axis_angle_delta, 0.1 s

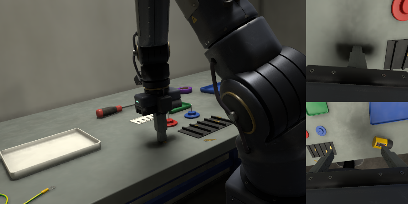R 469 -176 234, 0 0 -100, 0 -100 0, 110. L 395 185 13, 1 0 -100, -11 -99 0, 0. Camera -192 552 288, 83 -50 -25, -54 -84 -11

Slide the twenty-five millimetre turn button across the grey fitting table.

right position: 0.0 0.0 0.0; rotation: -0.10 -0.99 0.13 0.1
left position: -1.5 0.0 -0.4; rotation: -0.15 0.14 0.98 2.8; gripper: 0.0
